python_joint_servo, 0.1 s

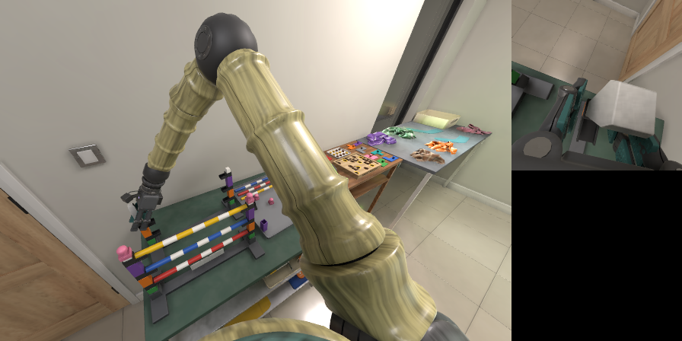R joints 131 -1 25 98 28 -32 78, 732 132 193, -5 54 -84, 99 10 0, 39. Torso joints 678. Base. Camera 126 -45 744, 71 -42 -57, -51 -86 0
arm.servo_j([2.280, -0.022, 0.437, 1.706, 0.486, -0.554, 1.353])
arm.gripper.move(0.039)
torso.move(0.678)
base.move(0.000, 0.000, 0.000)

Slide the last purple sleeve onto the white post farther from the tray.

arm.servo_j([2.319, -0.004, 0.425, 1.718, 0.480, -0.586, 1.358])
